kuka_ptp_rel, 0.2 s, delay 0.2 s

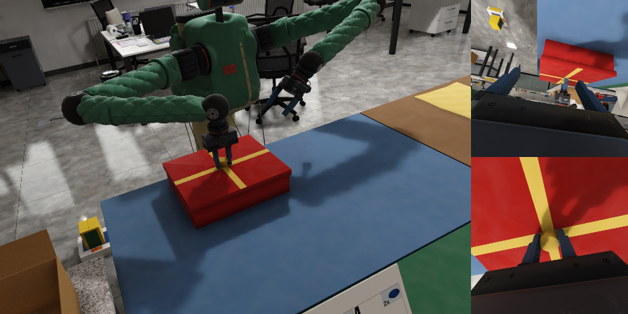R joints 99 77 -97 119 -88 90 54, 631 -456 107, 0 0 -100, -21 -98 0, 33. L joints 110 31 -107 121 -54 31 146, 575 -141 188, -16 -72 -67, 97 -22 0, 110. Torso joints 563. Camera 1487 -993 761, -70 48 -53, 62 78 -10

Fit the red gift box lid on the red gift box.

R: PTP_REL {A1 0.06, A2 0.05, A3 0.07, A4 -0.04, A5 0.06, A6 0.11, A7 -0.09}
R: GRIP(42.9)
